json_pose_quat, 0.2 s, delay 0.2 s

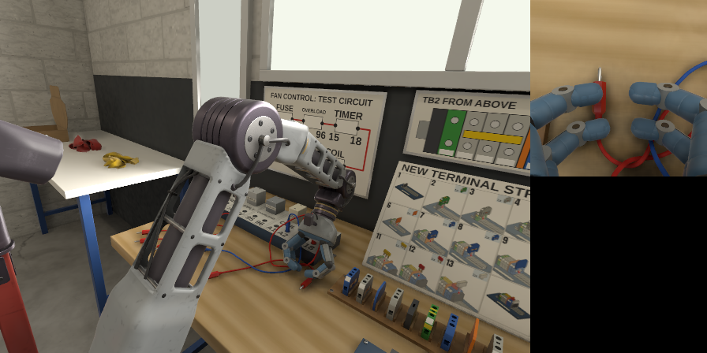R 725 -31 815, -60 -5 -80, -8 100 0, 21, tips 18 -20 130, 18 17 130, -18 19 129, -18 -16 129. Base. Camera 247 -312 1246, 72 62 -32, 66 -75 5
{"arm": {"position": [0.725, -0.031, 0.815], "rotation": [0.319, 0.040, -0.947, 0.013], "gripper": 0.021, "thumb": [0.018, -0.020, 0.130], "index": [0.018, 0.017, 0.130], "middle": [-0.018, 0.019, 0.129], "ring": [-0.018, -0.016, 0.129]}, "base": [0.000, 0.000, 0.000]}

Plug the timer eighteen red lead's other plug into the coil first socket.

{"arm": {"position": [0.750, -0.029, 0.847], "rotation": [0.320, 0.040, -0.947, 0.014], "gripper": 0.037, "thumb": [0.018, -0.027, 0.131], "index": [0.018, 0.026, 0.131], "middle": [-0.018, 0.027, 0.131], "ring": [-0.018, -0.026, 0.130]}}
